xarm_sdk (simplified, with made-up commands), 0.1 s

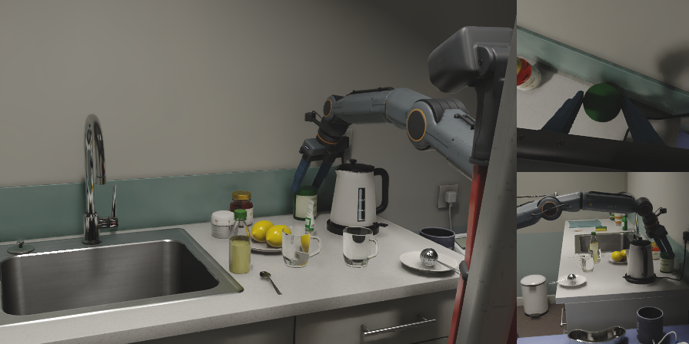R 889 451 99, 36 32 -87, 67 -74 0, 74. Camera -905 429 513, 97 9 -20, 10 -100 2
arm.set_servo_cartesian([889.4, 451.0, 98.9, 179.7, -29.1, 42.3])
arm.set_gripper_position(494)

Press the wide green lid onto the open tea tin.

arm.set_servo_cartesian([889.2, 450.9, 98.5, 179.8, -29.0, 42.3])
arm.set_gripper_position(633)
